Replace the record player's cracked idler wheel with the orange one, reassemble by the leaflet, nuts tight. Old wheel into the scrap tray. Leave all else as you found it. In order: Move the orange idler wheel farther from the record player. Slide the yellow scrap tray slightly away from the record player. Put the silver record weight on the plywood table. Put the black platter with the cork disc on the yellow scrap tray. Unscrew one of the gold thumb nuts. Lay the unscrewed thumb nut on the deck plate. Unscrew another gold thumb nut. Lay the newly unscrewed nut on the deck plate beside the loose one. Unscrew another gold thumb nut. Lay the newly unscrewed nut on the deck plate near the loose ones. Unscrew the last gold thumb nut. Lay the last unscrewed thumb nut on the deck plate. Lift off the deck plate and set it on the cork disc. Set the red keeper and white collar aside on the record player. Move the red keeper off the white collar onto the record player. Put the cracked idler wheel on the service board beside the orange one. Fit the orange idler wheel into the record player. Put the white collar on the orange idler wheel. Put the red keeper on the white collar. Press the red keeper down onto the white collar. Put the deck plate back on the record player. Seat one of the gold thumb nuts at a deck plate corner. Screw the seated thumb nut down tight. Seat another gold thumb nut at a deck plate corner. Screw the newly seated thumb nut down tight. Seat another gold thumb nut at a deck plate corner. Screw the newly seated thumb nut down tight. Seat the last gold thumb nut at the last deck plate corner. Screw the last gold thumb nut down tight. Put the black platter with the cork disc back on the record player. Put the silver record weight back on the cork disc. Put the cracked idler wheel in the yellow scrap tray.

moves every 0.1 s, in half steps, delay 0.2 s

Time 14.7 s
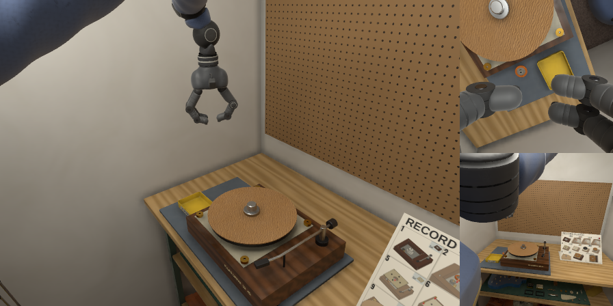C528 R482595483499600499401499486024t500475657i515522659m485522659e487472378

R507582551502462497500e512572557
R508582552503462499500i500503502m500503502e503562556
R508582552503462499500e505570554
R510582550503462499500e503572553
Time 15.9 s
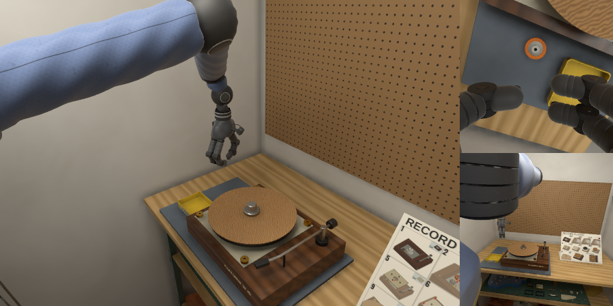C528 R489649513499600499440499420024t500476658i515523660m485523660e487514414

R497582501e508576503
R497582501e508580503
R498582499e498568511
R497580501e494558515
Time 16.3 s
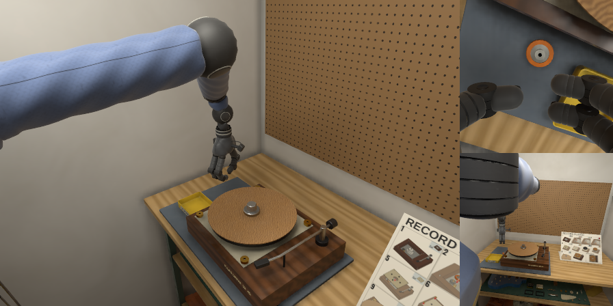C528 R489667514500600500441500419024t500476658i515523660m485523660e487527418

R494582498e491558513
R498564499e493544514
R497550498
R497524501
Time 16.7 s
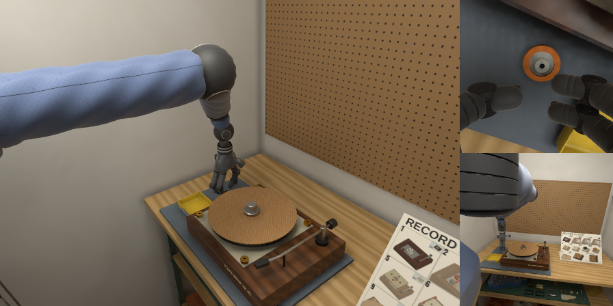C528 R489684514500600499441500419024t500476658i515523660m485523660e485540420

hold
R497500501
hold
hold
hold
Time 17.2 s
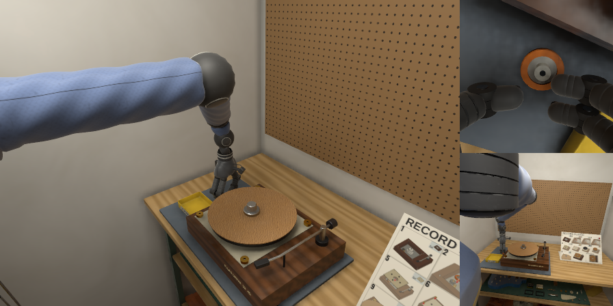C528 R489689514500600500441500419024t500476658i515523660m485523660e485545421

R497506493
R500514490
R501518488
R502514489
R500508493
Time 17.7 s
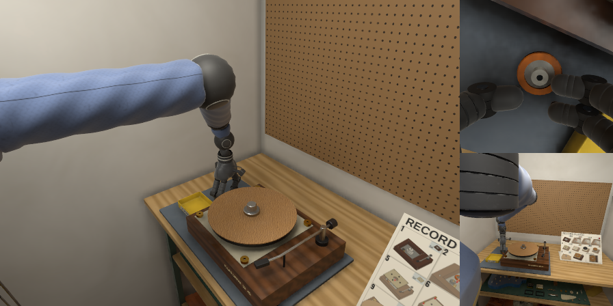C528 R489691513500600500441500419024t500476658i515523660m485523660e485546421

hold
hold
hold
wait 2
R500498500
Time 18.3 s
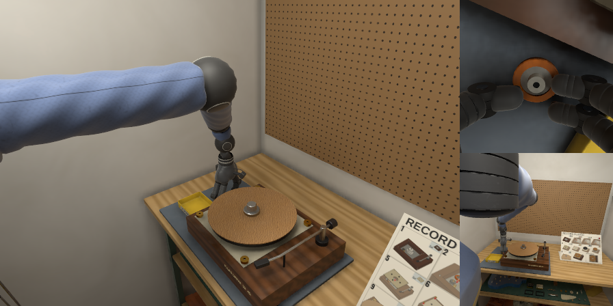C528 R490692512500600500441500419024t500476658i515523660m485523660e485547420

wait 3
R497502501
R497504501
R497506501
R498508499
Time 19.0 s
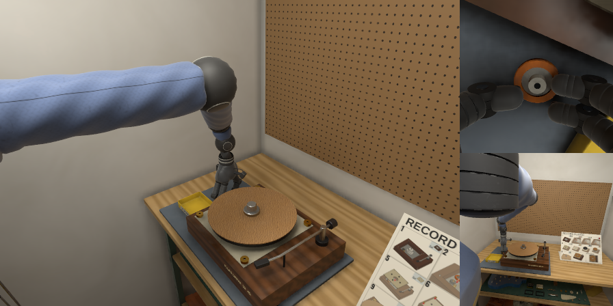C528 R490692512500600500441500419024t500476658i515523660m485523660e485547420

R497508498
R497508498
R497500501
hold
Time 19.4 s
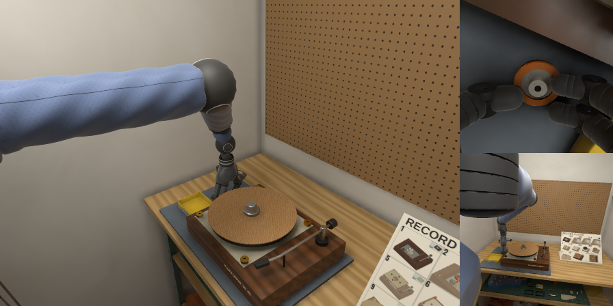C528 R490694512500600500441500419024t500476658i515523660m485523660e485548420

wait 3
Ri500501500
Rm500501500
R496500499t500505500i500496500m500496500
R496496499500502500500m500495500
R497494498i500495500
Rt500503500i500495500m500495500
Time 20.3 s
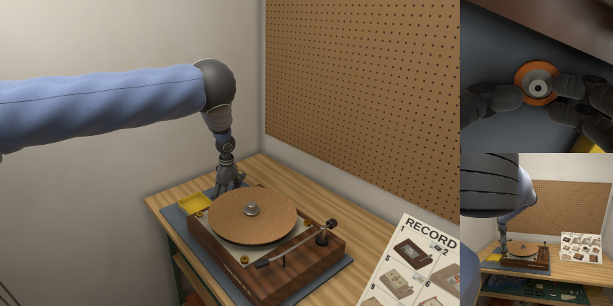C528 R490694512500600500441500419023t500477658i515522660m485522660e485548420

Ri500495500m500495500
Rt500503500i500495500m500495500
Rt500503500i500495500m500495500
Rt500504500i500500501m500495500
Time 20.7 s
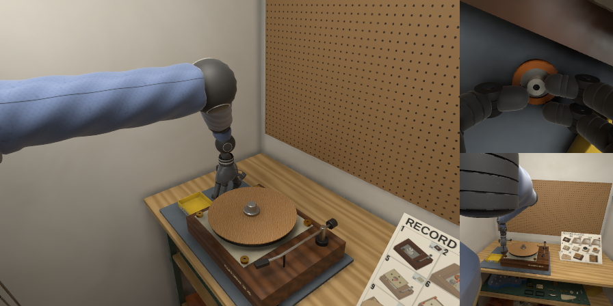C528 R490693511500600500440500420012t500482658i515516660m485516660e485548420

Rt500499500m500495500
Ri500500499m500495500
Rt500502499i500497499m500500499
Rt500504498i500496498m500500499
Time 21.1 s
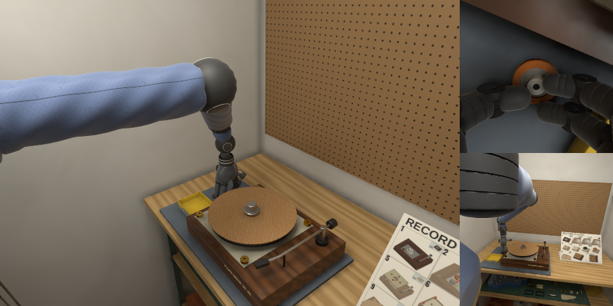C528 R490693512500600500440500420007t500483659i515515661m485510660e485547420

hold
Rt500504498i500496498
R498498499t500505498i500495498m500499499
R498488499
R499474502t500506497i500494497m500498499
R499460509
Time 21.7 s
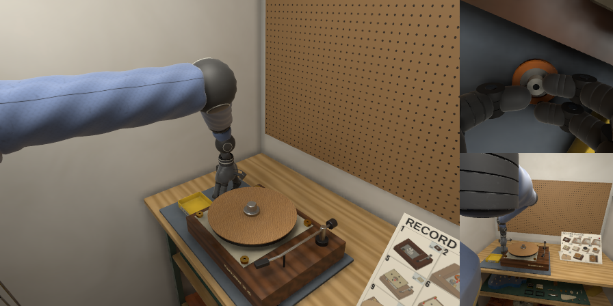C528 R490693511500600500440500420006t500483659i515515660m485509659e485547420

R500454522i500493497
R505470547
R510488570
R513500581m500499500
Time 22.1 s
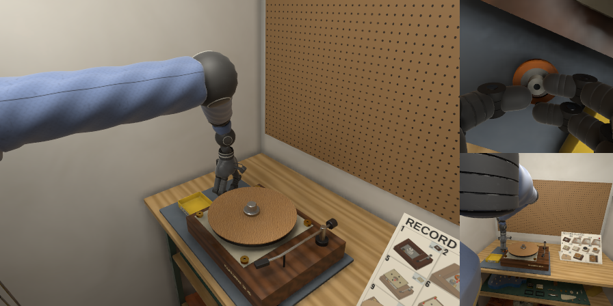C528 R490686514500600500440500420005t500484659i515515661m485507658e486543420

R512502578t500506497
R509510564i500491496
R507518551m500499500
R504530527t500507497e463550530
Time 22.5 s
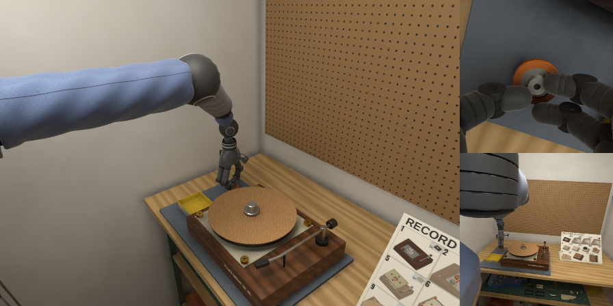C528 R493685529499600500440499420004t500484659i515515661m485506658e474548434

R499534509t500507496e480548515
R498530499
R496520499
R497510498
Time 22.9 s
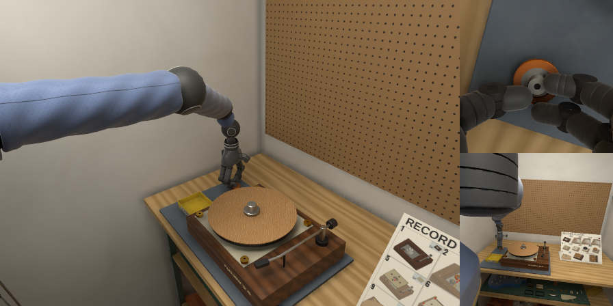C528 R495690536499600500440499420004t500485660i515516661m485506658e466557441

hold
R498500499
hold
hold
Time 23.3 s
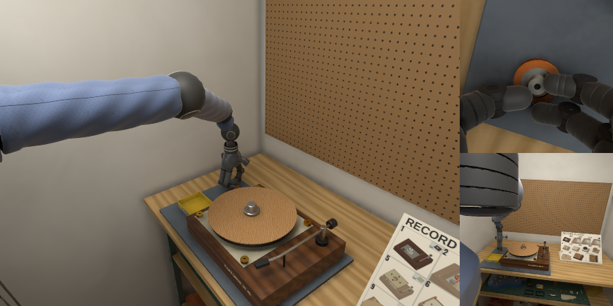C528 R495693536500600500440500420004t500484660i515516661m485506658e466559442

hold
hold
R499500497
hold
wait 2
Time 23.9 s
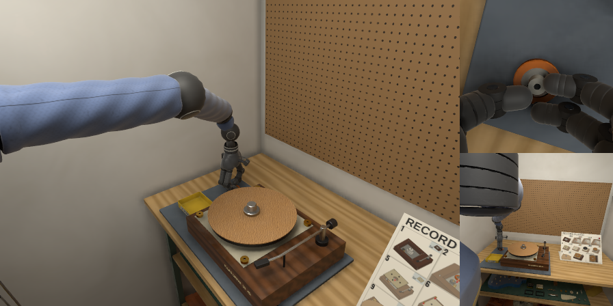C528 R495693536500600500440500420004t500484660i515516661m485506658e466559442

Rt500503498i500495498
Rt500499500i500499500
Rt500498500i500502500m500502500
Rt500497500i500503500m500503500
Rt500496500i500505500m500505500
Rt500493500i500508500m500512501
Rt500495499i500504499m500512501
Rm500510501
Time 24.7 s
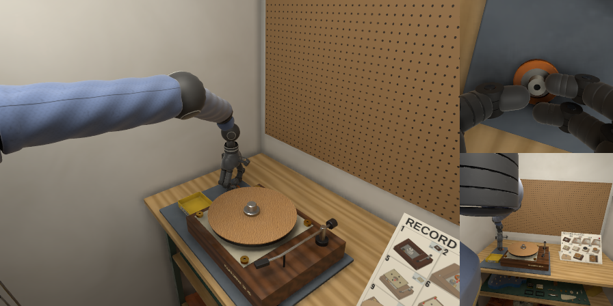C528 R495693536500600500440500420009t500481660i515518661m485508658e466559441

Rm500505501
hold
Rm500501501
hold
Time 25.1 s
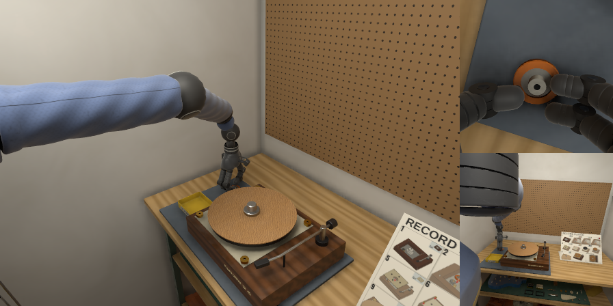C528 R495693536500600500440500420022t500476659i515522660m485520659e466559441

R496494499t500501500
R496486499
R498466499
R498444499
R498424499
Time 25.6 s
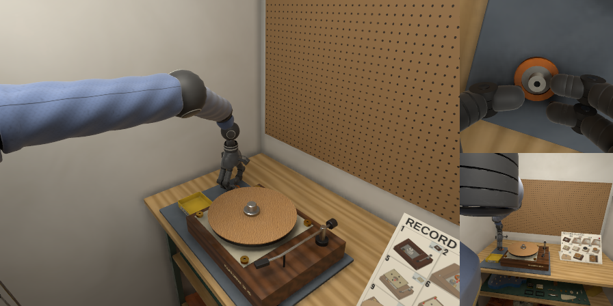C528 R495691536500600500440500420022t500477659i515522660m485521660e466558441

R496414499
R496422499
R498440499
R498464499
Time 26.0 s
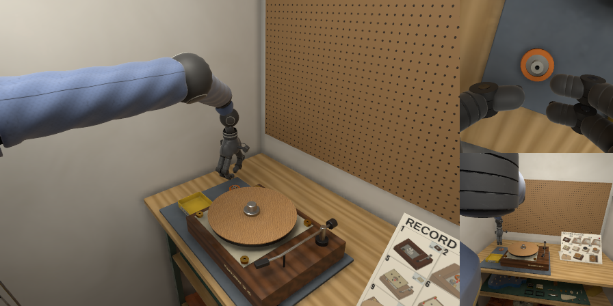C528 R495675536500600501440501420022t500477659i515522660m485521660e471547438

R497484501
hold
hold
hold
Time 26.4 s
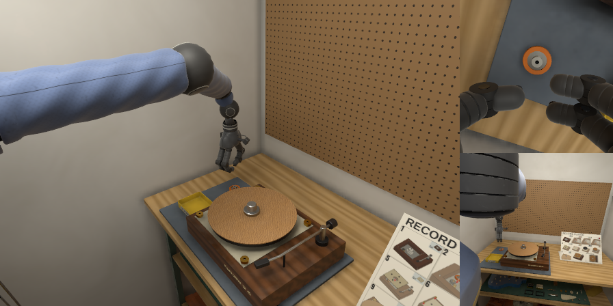C528 R495668536500600500440500420022t500477659i515522660m485521660e472541436

Rt500497503i500502503m500503503
Rt500484513i500516513m500518513
Rt500461521i500542520m500543520
Rt500444516i500556515m500556515
Rt500450505i500550504m500550505
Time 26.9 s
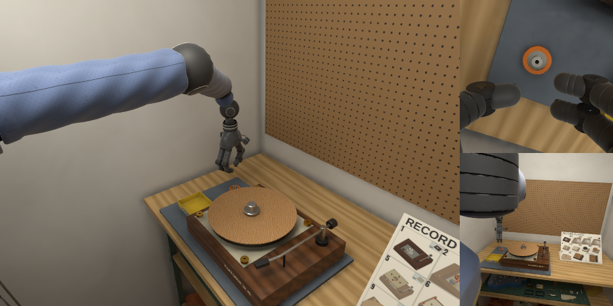C528 R495668536500600500440500420040t500468667i515531669m485531669e472541437

Rt500468497
Rt500485496i500514497m500514497
Ri500505499
hold
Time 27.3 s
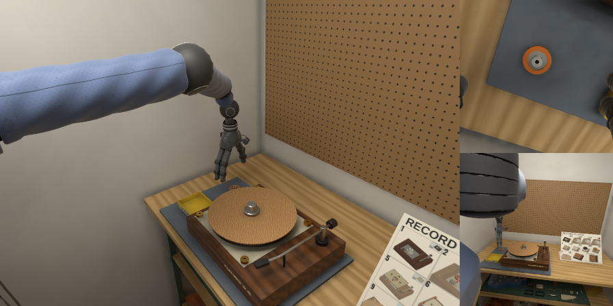C528 R495668536500600500440500420152t500411678i515587679m485587679e472541437

Rt500499500m500501500
Rt500496498i500501499m500501499
Rt500510504i500492503m500492503
Rt500510504
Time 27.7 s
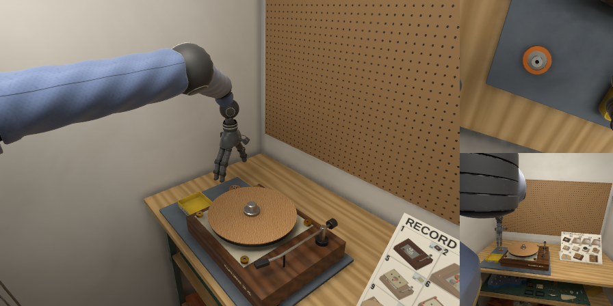C528 R495668536500600500440500420152t500408676i515590678m485591678e472541437

Rt500510504i500492503m500492503
Rt500510504i500492503m500492503
Rt500510503i500492502m500492502
Rt500510503i500492502m500492502
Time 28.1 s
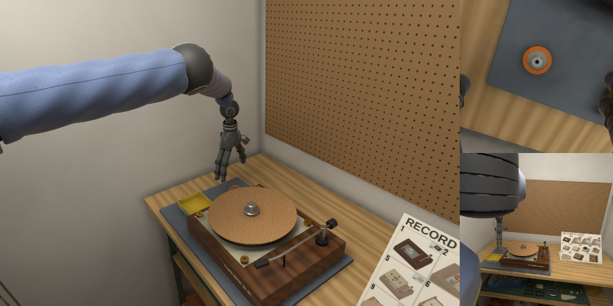C528 R495668536500600500440500420143t500417680i515583681m485583681e472541437

Rt500508502i500491502m500491502
Rt500507502i500491502m500491502
Rt500506501i500491502m500491502
Ri500491502m500491502
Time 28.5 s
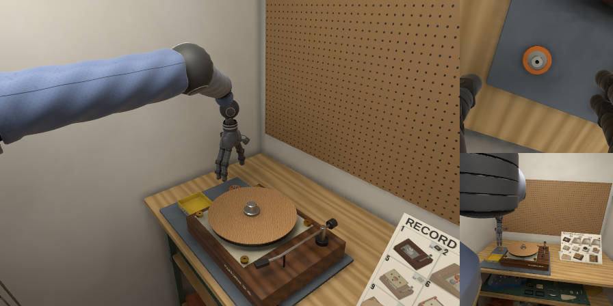C528 R495668536500600500440500420122t500428683i515573683m485573683e472541437

Rt500503500i500491501m500491501
Rt500503500i500491501m500491501
R483498489500502500500t500490493i500516493m500516493
R463498472500506500500t500497493i500514493m500513493
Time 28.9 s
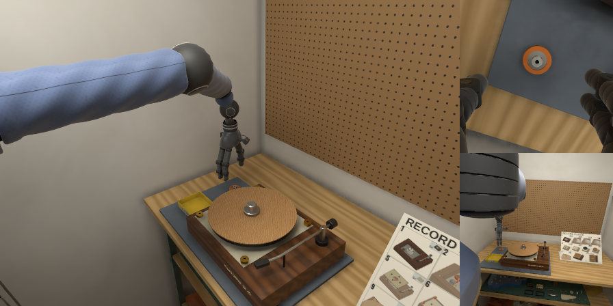C528 R495668536500600500440500420106t500434684i515562685m485562685e472541437

R444496455500510500500t500501493i500511493m500511493
R428496442500512500500t500511497i500498497m500498497e542482449
R418496435499514502500t500514499i500492499m500491499e539484449
R416498435499514502500i500489500m500489500
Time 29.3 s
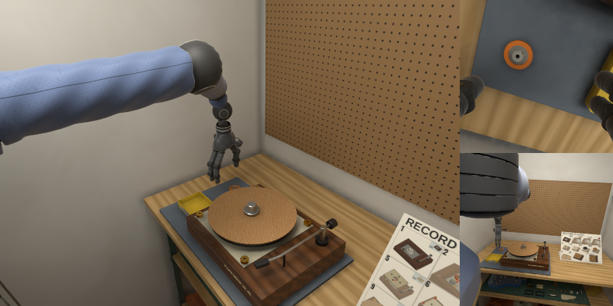C528 R487668529500600500436501423117t500433677i515573679m485572679e478539431

R416498435499514502500t500504500i500489500m500488500
R417494437499514502500i500489500m500488500
R417496434499514502500t500500499i500489500m500488500
R417498434498514503500t500503500i500488500m500488500
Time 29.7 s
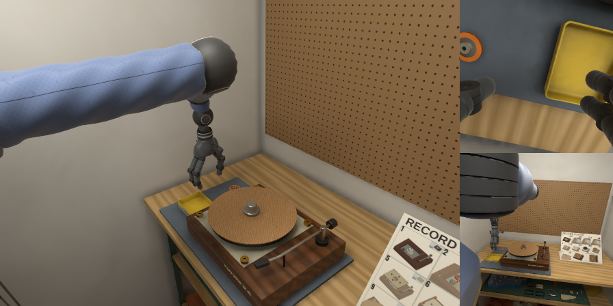C528 R469667516501600501429501430094t500444677i515561678m485560678e486537419

R419498438498514503500t500506500i500488500m500488500
R423498438497514501500t500507500i500488500m500488500
R436506452497510501500t500511500i500488500m500488500e504500493
R461520471t500512500i500488500m500488500e502506501
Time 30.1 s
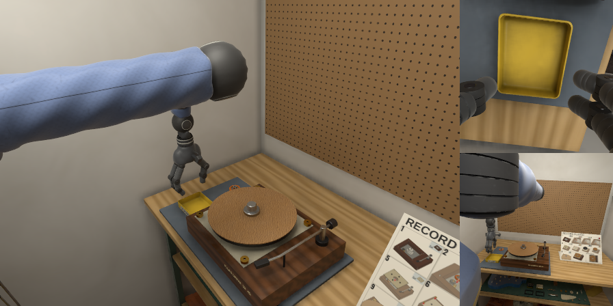C528 R452666502500600501422501438076t500447677i515547678m485545678e491538411

R483524489499502502500t500512500i500488500m500488500e501510503
Rt500512500i500494500m500495500e500510500
R498504499t500511500i500494500m500495500
Rt500502499i500497499m500497499
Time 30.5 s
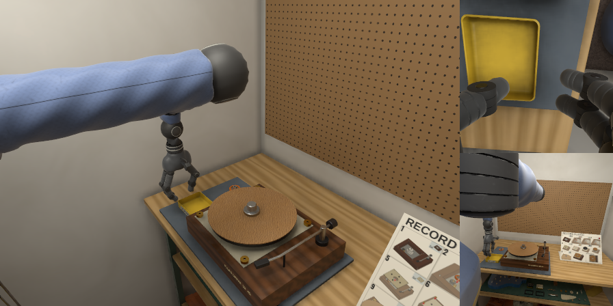C528 R446669497500600500419501441049t500461677i515533678m485531678e492539410

Rt500504499i500493499m500494499
R497510498t500505500i500495500m500495500
R499530497t500504500i500496500
R499546497t500503501i500496501m500496501
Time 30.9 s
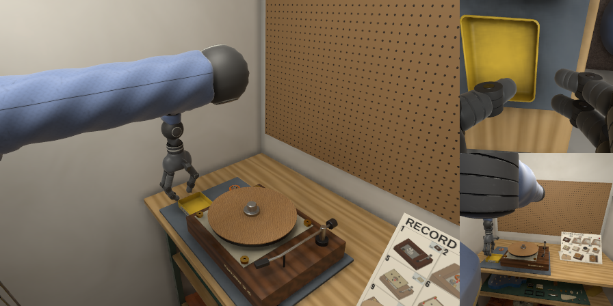C528 R446670497500600500419500441037t500468676i515527678m485527678e492539410

R501550496t500504500i500495500m500495500
R501548496i500495500m500495500
R501548496t500505500i500494500m500494500
R499544497t500504500i500495500m500495500
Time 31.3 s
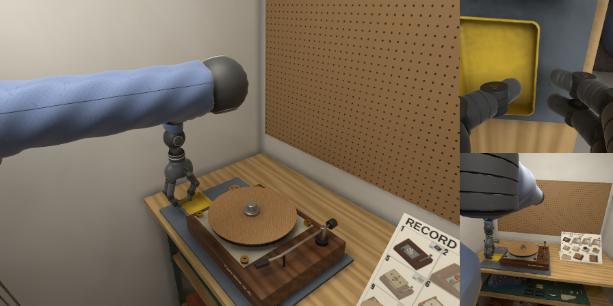C528 R446679496500600500419500441026t500473676i515522678m485522678e491545411

R498540496t500504500i500495500m500495500e496524502
R499528497t500504500i500495500m500494500e496510507
Rt500504500i500495500m500495500e498506503
Rt500504500i500495500m500494500
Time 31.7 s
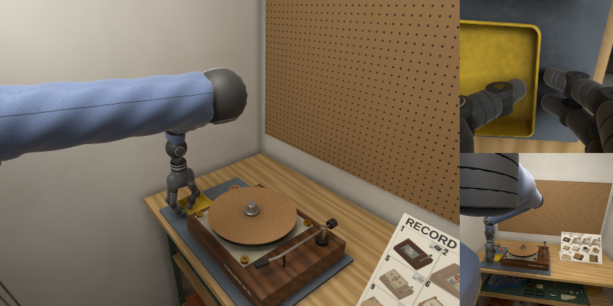C528 R447688495500600500419500441015t500478676i515516678m485516678e491551411

R497498501t500504500i500494500m500494500
Rt500504500i500495500m500495500
Rt500504500i500495499m500499499
Rt500504500
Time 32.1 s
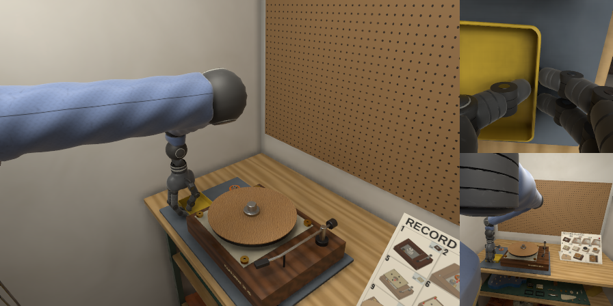C528 R447689495500600500419500441004t500483676i515510678m485510679e491551411

Rt500500499i500499499m500498499
Rt500503499i500496499m500495499
Rt500506497i500494497m500493498
Rt500507497
Rt500507497i500494498
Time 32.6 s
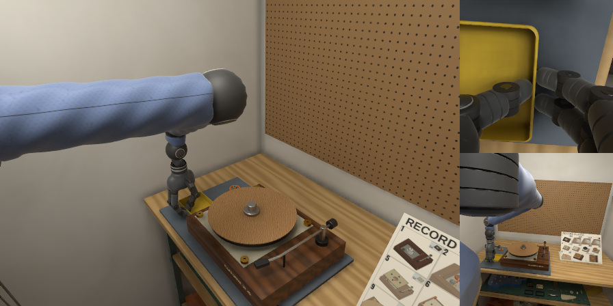C528 R447689495500600500419500441000t500485676i515508678m485508678e491551411

Ri500495498
hold
R495500504500498500500m500494498
R489498512500494500500
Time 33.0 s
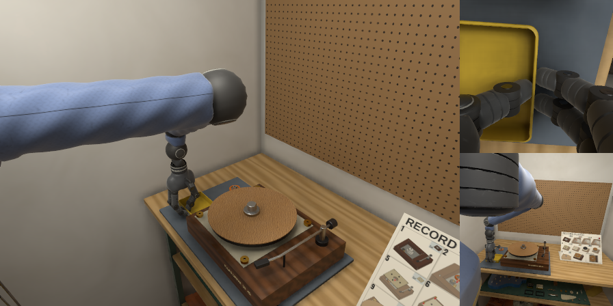C528 R447689495500600500419500441000t500486676i515507678m485507678e491551411

R483498518500490500500
R485498519500490500500
R489500512500492500500
hold
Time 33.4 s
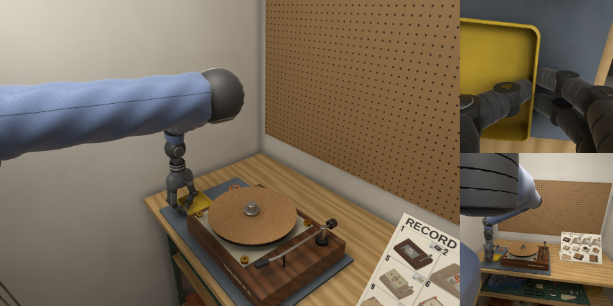C528 R445689498500600500422500437000t500486676i515507678m485506678e489551413

hold
hold
Rt500503499i500497499m500498499
Rt500499500i500499500m500499500
R497498501t500499500i500502500m500502500
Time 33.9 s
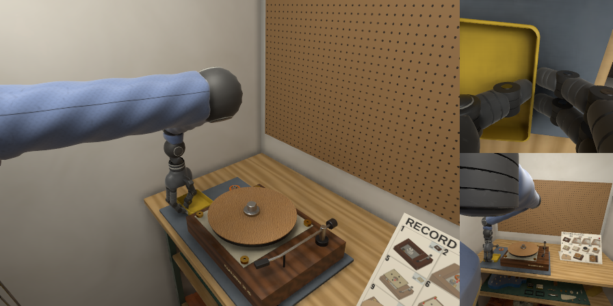C528 R444689499499600500424500435000t500485676i515507678m485507678e488551415

Rt500498500i500503500m500503500
Rt500497500i500504500m500504500
Rt500492500i500511500m500512500
Rt500484500i500518500m500519500
Rt500481500i500522500m500523500
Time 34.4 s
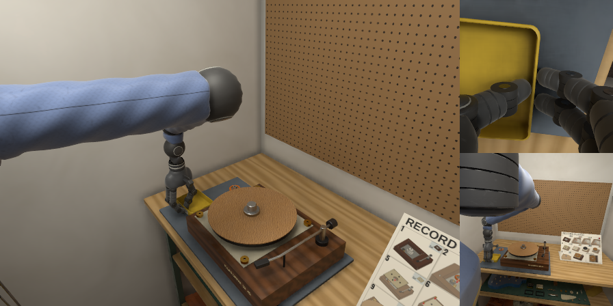C528 R444689499499600500424500435006t500482676i515511678m485510678e488551415

Rt500488500
hold
hold
hold
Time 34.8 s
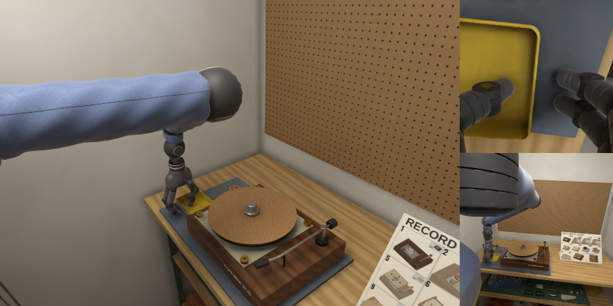C528 R444689499499600500424500435046t500464677i515532678m485532678e488551415

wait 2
R498496499
R498492499
R497476501
R497452501
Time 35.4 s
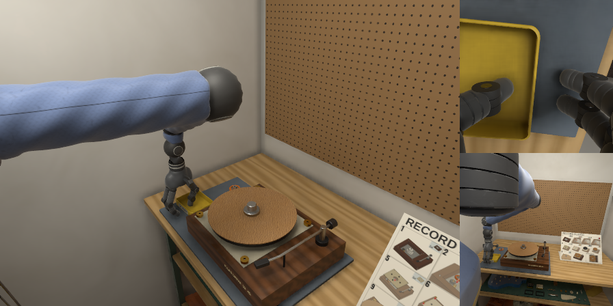C528 R444688499499600500424500435048t500464677i515534678m485534678e488551415

R497428501e507454493
R498414499
R497410501
R497410501e502442494
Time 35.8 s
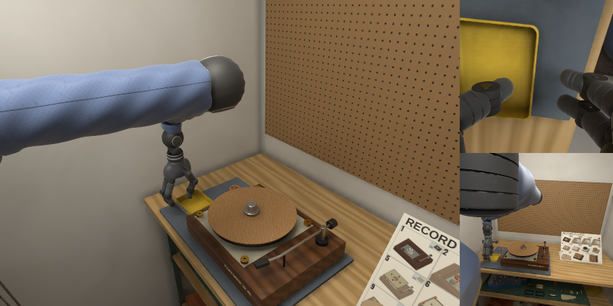C528 R444677499500600501424500435048t500464677i515534678m485534678e490545413

R504412498
R515416488
R540436476498502499500
R570468458498504499500
